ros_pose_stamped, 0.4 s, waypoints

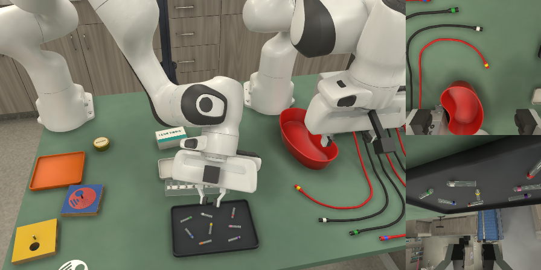R 518 72 78, 66 -23 -71, 36 93 3, 16. L 511 363 233, 0 0 -100, 0 -100 0, 80. Camera 957 -3 677, -74 10 -66, 13 99 0
right_pose: {position: {x: 0.5181, y: 0.0720, z: 0.0779}, orientation: {x: 0.177, y: 0.908, z: -0.056, w: 0.376}}
right_gripper: {position: 0.0159}
left_pose: {position: {x: 0.5110, y: 0.3634, z: 0.2329}, orientation: {x: -1.000, y: 0.000, z: 0.000, w: 0.000}}
left_gripper: {position: 0.0800}

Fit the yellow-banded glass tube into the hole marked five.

right_pose: {position: {x: 0.5346, y: 0.0729, z: 0.0193}, orientation: {x: 0.125, y: 0.915, z: -0.054, w: 0.379}}
left_pose: {position: {x: 0.5110, y: 0.3635, z: 0.2330}, orientation: {x: -1.000, y: 0.000, z: 0.000, w: 0.000}}
